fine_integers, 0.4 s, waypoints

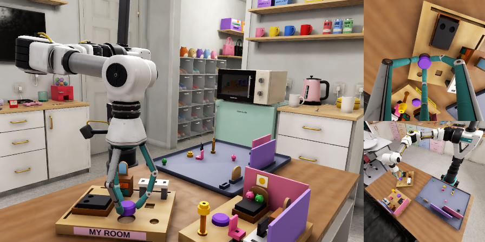R 659 -483 62, 0 0 -100, -36 93 0, 35, tips 0 -23 199, 21 12 199, -21 12 199. Base. Camera 1124 -841 374, -64 74 -20, 75 66 3
65899,-48348,6219,5797,-30841,16,3498,0,-2320,19923,2060,1197,19923,-2132,1236,19918,0,0,0

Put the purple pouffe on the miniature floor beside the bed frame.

65867,-48337,5028,5792,-30853,25,2018,0,-1615,19771,1024,562,19635,-1062,592,19628,6,-23,1
